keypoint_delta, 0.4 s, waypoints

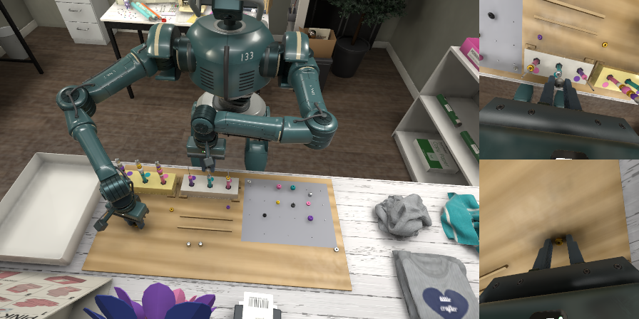R -312 824 398, 0 100 0, -95 0 31, 28. L -78 693 533, -1 100 0, -100 -1 7, 18. Base. Camera 1647, 3 77 64, 100 -3 0

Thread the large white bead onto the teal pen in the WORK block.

R500501500 L500527500505500500495500500 B500500500
